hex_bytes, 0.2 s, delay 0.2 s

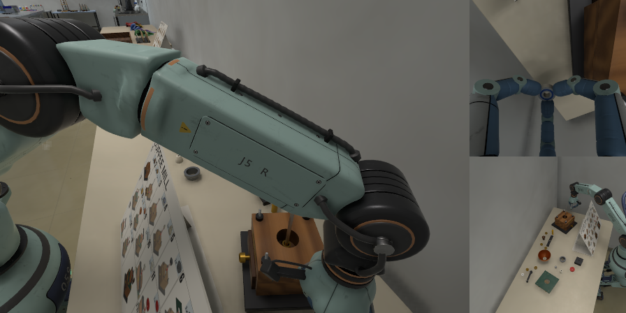R 135 430 165, 0 100 0, 63 0 78, 17, tips 0 -18 131, 14 8 131, -14 8 131. Base. Camera 1303, 0 57 82, 100 1 0

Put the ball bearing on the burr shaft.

8E68A25DE8008028C8FB4800800800800800800800800800800800800
